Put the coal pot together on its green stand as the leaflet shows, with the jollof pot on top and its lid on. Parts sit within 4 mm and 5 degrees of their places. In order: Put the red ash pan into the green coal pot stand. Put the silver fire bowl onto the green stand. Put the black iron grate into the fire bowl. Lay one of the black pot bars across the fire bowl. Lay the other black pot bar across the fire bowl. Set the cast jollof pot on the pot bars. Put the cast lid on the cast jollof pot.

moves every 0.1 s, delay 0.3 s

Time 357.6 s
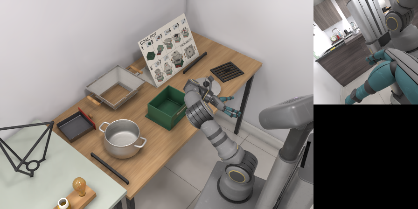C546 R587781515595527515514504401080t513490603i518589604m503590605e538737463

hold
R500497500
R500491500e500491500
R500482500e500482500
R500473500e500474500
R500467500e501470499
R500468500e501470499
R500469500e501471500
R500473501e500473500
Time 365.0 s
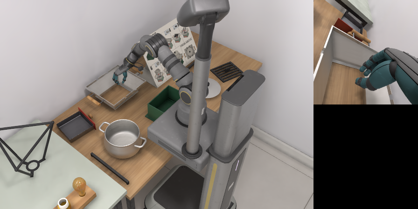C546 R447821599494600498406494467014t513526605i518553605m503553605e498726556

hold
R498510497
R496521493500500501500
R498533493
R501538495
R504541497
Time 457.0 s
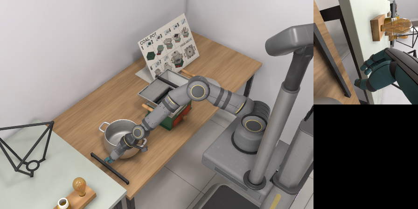C546 R445827474456582537436500423021t513523605i518556605m503556605e539735496

R500503500
R501500501
hold
hold
hold
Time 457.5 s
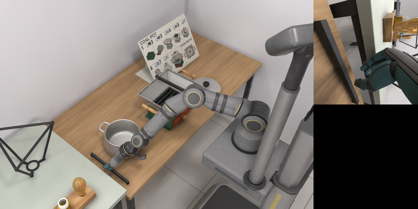C546 R443836473455581538435500424021t513523605i518556605m503556605e536745496

hold
hold
R500499502
hold
hold
R501499501
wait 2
R499507502
R497515504
R496522505
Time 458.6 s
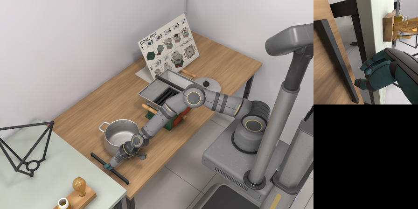C546 R443835473455581538435500424021t513523605i518556605m503556605e537745496

R495524506
R496523505
R497520505
R498513503
hold
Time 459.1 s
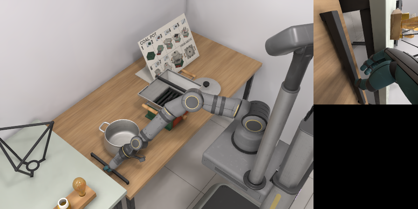C546 R441843475455581538435500424021t513523605i518556605m503556605e536752496

R500501501
hold
hold
Rt500506500i500496500m500495500
hold
Rt500506500i500496500m500495500
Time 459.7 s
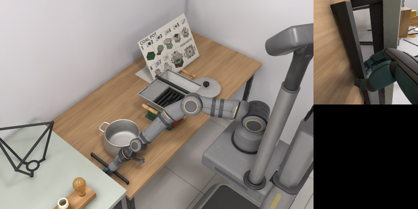C546 R441847475455581538435500424021t513523605i518556605m503556605e535758496

Rt500505500i500496500m500495500
Rt500501500i500496500m500495500
Ri500496500m500499499
Rt500506498i500499499m500498498
Rt501513496i499496498m500496498
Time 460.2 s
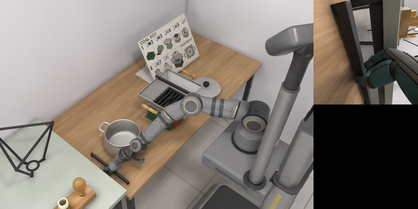C546 R441847476455581538435500424010t513528605i518551605m503550606e535758496

Rt501518494i499492497m500494498
Rt502518494i499491497
hold
Rm501493497
hold
Rt501516494
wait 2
R501489502
R502477503
R503460504
R504448504
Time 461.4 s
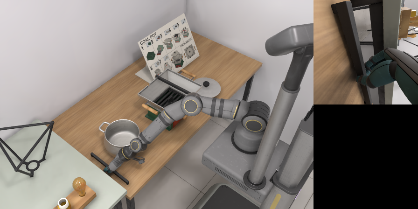C546 R441847476455581538435500424007t513530605i517550605m504550606e535758496

R505439505
R507434507
R512433513
R517435520500499500500
R524441529
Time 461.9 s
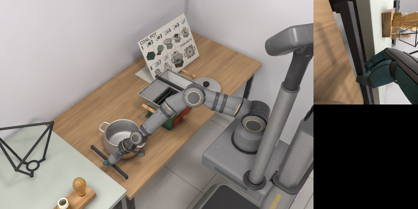C546 R442832477455581538435500424007t514530605i517550605m504549605e537743497

R529448536
R535458542
R539468547500499499500
R542478551
R544484553
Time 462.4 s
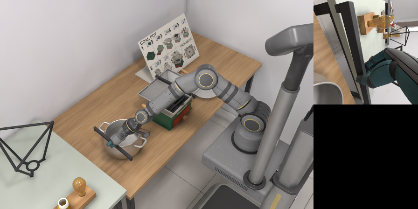C546 R449806485454580538436499423007t514530605i517550605m504549605e548721501

R544488554
R545490554e547496531
R545491554500499500500e547498527
R545492554e547500522
R545494554e545502519
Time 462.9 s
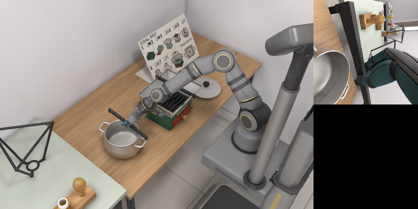C546 R466797506454581537437500423007t514530605i517550605m504549605e567714516

R545497554e543505517
R545500554e541507515
R544503554500499500500t499516494i500490496e538509513
R544506554e534511511
R542508552
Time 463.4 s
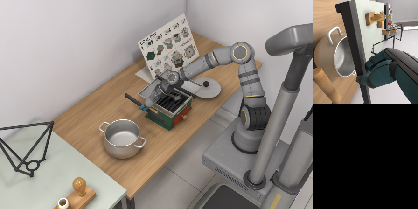C546 R484794528454581537437500422007t514530605i517550605m504549605e587714525

R539509547
R534509541
R527508532
R520506524
R511503514
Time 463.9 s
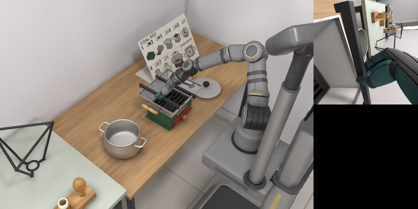C546 R502797551453581537438500421007t513530605i518550605m504549605e602718530

hold
hold
R500499500
hold
hold
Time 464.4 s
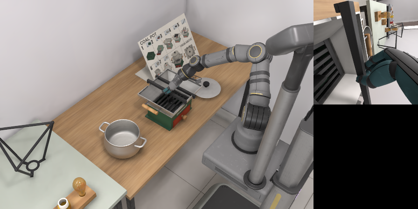C546 R510800560453581537438500421007t513530605i518550605m504549605e606722532

hold
hold
R500499499
hold
hold
hold
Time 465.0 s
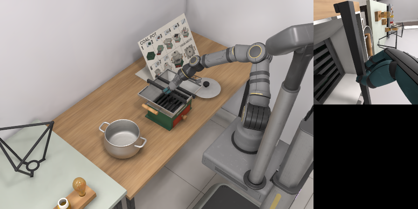C546 R510800560454581537438500422007t513530605i518550605m504549605e606722532

R500500500500498500500
R500502500500497501500
R499504500500496501500
R500504501500497501500
hold
R500500500
hold
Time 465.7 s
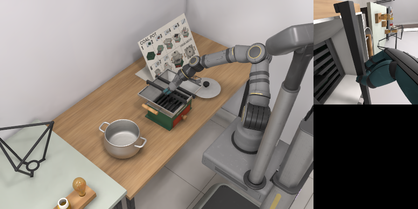C546 R510801560452580535441499420007t513530605i518550605m504549605e606723533

hold
R500502500
R501505501
R501508501
R500509500
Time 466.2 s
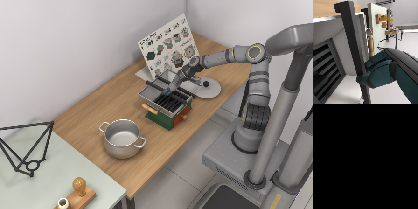C546 R510802560451580535441499419007t513530605i518550605m504549605e606724534

R500508500
R500507500
hold
R500502499
hold
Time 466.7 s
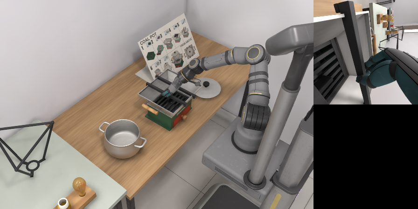C546 R510805560451580535441499419007t513530605i518550605m504549605e606726535

hold
R500500500t499512496i500493498m500495498
Rt500504499i500498499m500498499
Rt500499500i500501500m500501500
Rt500499500i500501500m500501500
Rt500498500i500502500m500502500
Rt500498500i500502500m500502500
Rt500494500i500505500m500505500
R500500500t500491499i500508500m500508499
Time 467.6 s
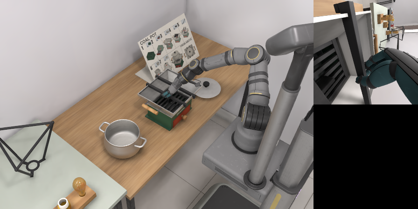C546 R510806560451580535441499419011t513528605i518552605m504551606e606727535

Ri500506500
Rt500496500m500504500
hold
hold
hold
hold
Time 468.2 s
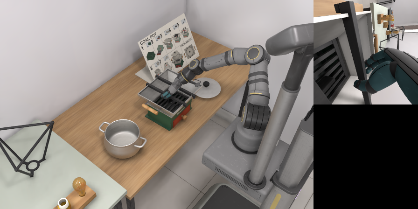C546 R510806560451580535441499419028t513519605i518560605m504560605e606727535

R503486496
R503474491499502500500
R495470480496508499500
R484477469493514498500
R473487462491518497500
R468494460490520497500
R466497460490521497500
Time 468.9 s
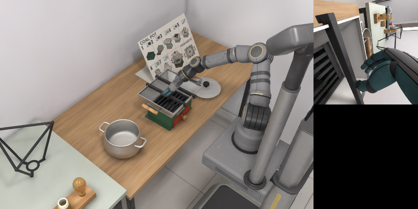C546 R510799556453581535437498422028t513519605i518560605m504560605e607722532

R466499460490521497500
R466499461490521497500
R466501462490521497500
R468507464490521497500
R470514466490521497500
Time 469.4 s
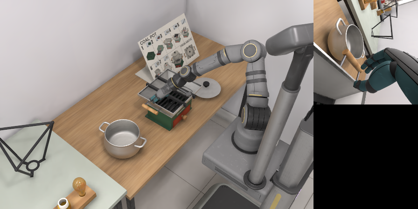C546 R497797540468588535417492445028t513519605i518560605m504560605e597713526

R474523471490521497500
R476530474490521497500e459511492
R480535478490520497500e462518498
R482537481491519497500e466523501
R486532484492516497500e472522502
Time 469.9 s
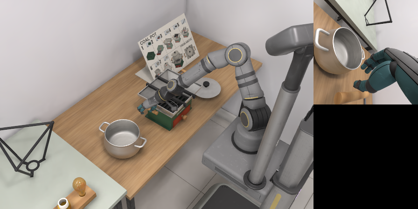C546 R484803525482594528404490474028t513519605i518560605m504560605e579709518

R489525488494512498500
R494514493497507499500
hold
hold
hold
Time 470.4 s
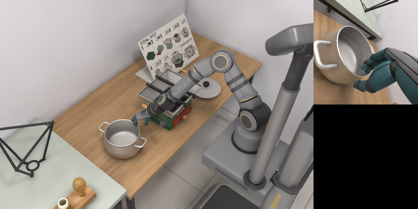C546 R478816517492598520400492499028t513519605i518560605m504560605e565717518

hold
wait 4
R500508501
R500517501
R501524502
R500525502499500500500
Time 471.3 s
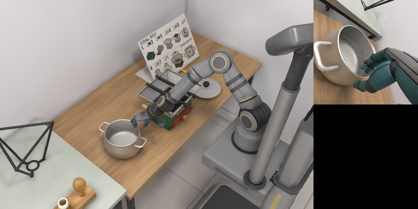C546 R478817517493598520400492501028t513519605i518560605m504560605e564719518

R500525501
R500526501
R501526501
R501526501
R501524501500500499500e497523509
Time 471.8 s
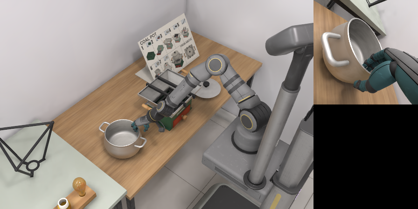C546 R477827517493598519400493501028t513519605i518560605m504560605e562726522

R500521501e497520507
R500514501e499514505
Re499507502
hold
hold
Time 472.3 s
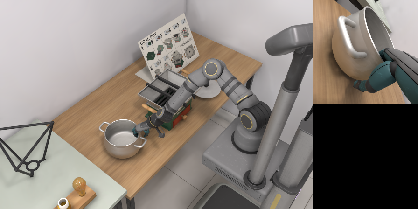C546 R478838517494598519400494501028t513519605i518560605m504560605e560736526

Rt500505500i500498500m500497500
Rt500507500i500496500m500495500
Rt500507500i500496500m500495500
Rt500506500i500496500m500495500
Rt500505500i500496500m500495500
Rt500505500i500495500m500495500
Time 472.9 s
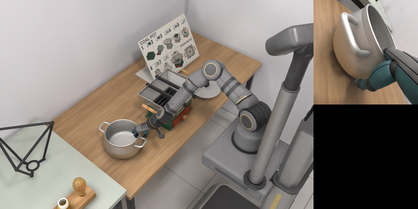C546 R478839517494598519400494501020t513524605i518557605m504557605e559738527

Rt500505500i500495500m500494500
Rt500506500i500495500m500494500
Rt500506499i500495500m500499499
Rt500501499i500495500
Ri500495500
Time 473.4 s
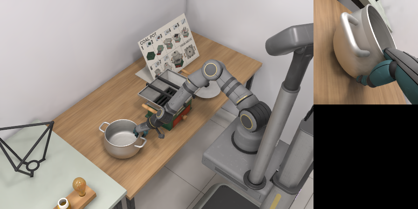C546 R478839517494598519400494501006t513531605i518550605m504550606e559738527

Rt500503499m500498499
Rt501513496i499495497m500495498
Rt502522491i498490494m500492497
Rt503527487i498486492m500490496
hold
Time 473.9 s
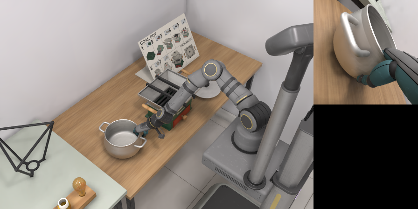C546 R478839517494598519400494501003t513532605i518544606m504550605e559738527

Rt505525488
Ri497489494
hold
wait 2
R501499499500501503500
R501498499499503506500
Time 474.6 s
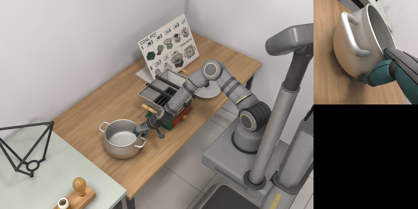C546 R477839517494598519400494501000t512533604i523542603m504549605e560738527

R501496499499505509500t505526487m500490495
R500495501499506510500
R499495500499506511500
R499493500499506510500
R499480499499506509500
R500466500500507507500t508528487
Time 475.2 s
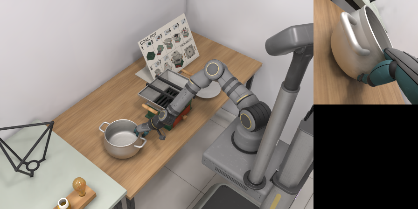C546 R477838517487597518401486505000t512533605i522541603m503549606e563742531

R500454500500512505500
R501447500500517503500e503469491
R500446499499521503500t509529486i495492496e500469487
R500447499499523503500e499472486
R500450499500524502500
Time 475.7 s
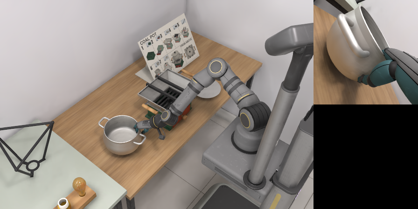C546 R477830517480596520404477515000t510532605i521539602m503548605e566740532

R499451500500525502500t510529486i496492496
R499451499501525502500
R499451500501525503500i498493497e493484484
R500451500501525503500t511530485i501496498
R502453501501525502500
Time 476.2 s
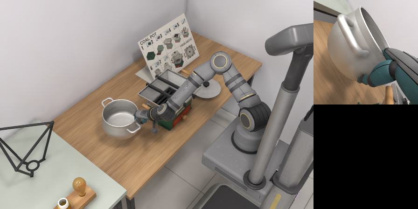C546 R477810517487596525414477546000t510532605i518540603m503548605e566727526

R507459505501525502500
R513467509501525502500t512530485i500494497
R521477516501525502500
R527486521501525502500
R532492525502525502500e507496502
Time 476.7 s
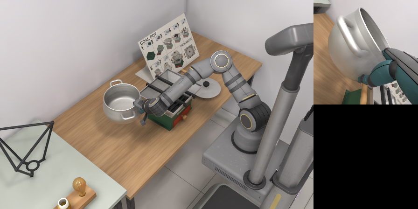C546 R478791517497596528436477573000t510532605i517541603m503548605e563721519

R535495527502525502500
R536496528502525502500
R536497529502525501500
R536497529503525501500
R537497529503525501500
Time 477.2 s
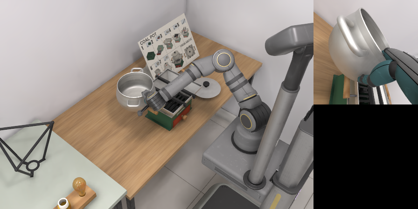C546 R489786525507596527466477591000t510532605i517541603m503548605e565718518

R537497529503524501500i500495498e511499507
R536497528502524501500
R532497525502522500500
R528497522502519500500
R523497517503515500500
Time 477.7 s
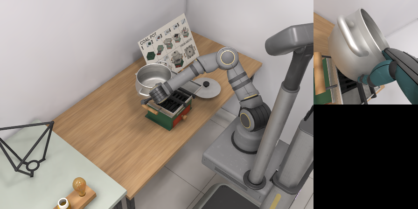C546 R504786537516596523500477597000t510532605i517541603m503548605e570717521

R517497512503511500500
R511497507503507500500
R505497503
R502497501504501500500
hold
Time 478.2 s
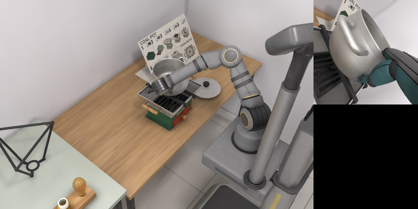C546 R516786546522596517526477594000t511532605i517541604m503548605e573717523

hold
R500496500504500500500
hold
hold
Rt512531484
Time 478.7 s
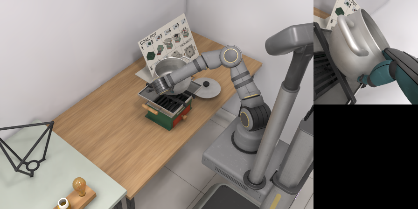C546 R517786547522596518528476593000t511532605i517541603m503548605e574717523

R500498499t512529485i500496498
R501499499502498501500t512528486m501492496
R501501499501497501500
R501502499501496501500t511527487i500496499m501493496
R500503499501495501500
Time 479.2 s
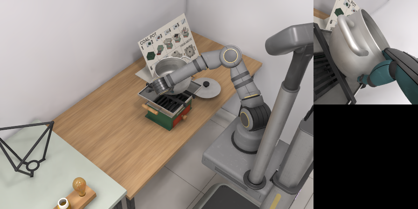C546 R517786547522596519528475593000t511532605i517541603m503548605e573717523

R500503499501495501500
R501502499501495501500
R501502499501497501500t510526488
R501502500
hold
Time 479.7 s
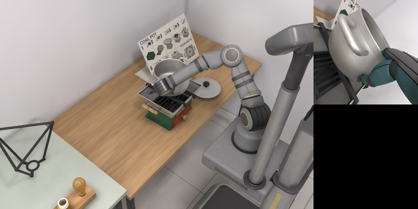C546 R517788546520596518523477595001t512532605i517542604m504548605e575716524

R500498500502500500500
hold
hold
R501497500
hold
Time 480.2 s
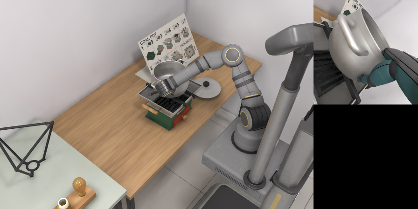C546 R517790546519597517521479596001t512532605i517542604m504548605e576717524

R502499500
R502501499502501500500
R502503499
R501503499
R500502499501499501500
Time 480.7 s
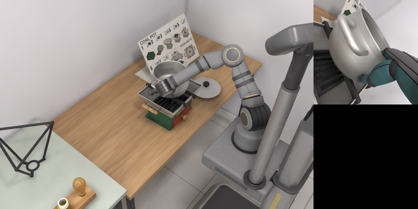C546 R517790546519597517521479596001t512532605i517542604m504548605e576717524

R500500499500498501500
R500499499498497500500
R501499500498497500500
R501499500497496500500
R501499500497496500500
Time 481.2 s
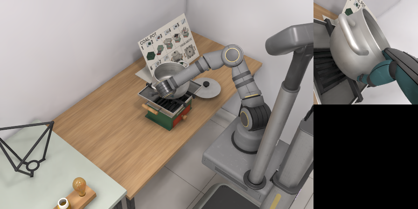C546 R517792546519597515520481596000t512532605i517542604m504548605e576717525

R500499499497496499500e506503505
R500500499497497499500
hold
hold
Rt507524488i499493497
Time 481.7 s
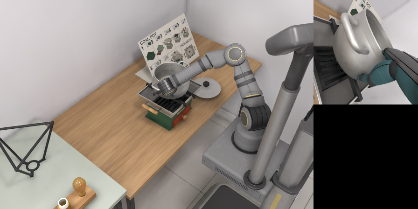C546 R517792545518598511515487598000t513533605i517543605m504549605e578717525

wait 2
R500497500503500500500
hold
R500497500502500500500
hold
R500497500503500500500
R500497500503500500500
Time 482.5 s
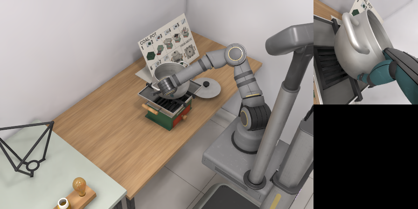C546 R517792545518598511514487598000t513534604i517544605m504549605e579717526

hold
hold
R501500500499500500500t505517493i500496498m500494497
Rt501505498i500499499m500498499
Rt500499500i500501500m500501500
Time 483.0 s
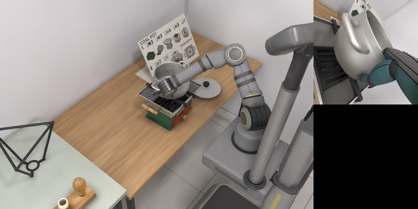C546 R517792545518598511514486598000t513534605i517544605m504549605e579717526

Rt500499500i500501500m500501500
Rt501498500i500502500m500502500
Rt501498500i500503500m500503500
Rt501493500i500507501m500506500
Rt500488500i500515500m500511500
Ri501515500m500508500
